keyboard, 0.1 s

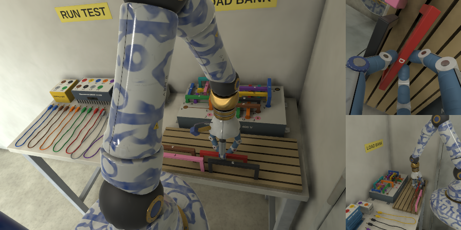R 62 598 448, -4 99 -14, 28 15 95, 17, tips 0 -18 147, 14 9 147, -12 8 147. Base. Camera 645, -12 67 73, 99 17 0

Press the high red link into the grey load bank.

> x4 middle 2 -1 0
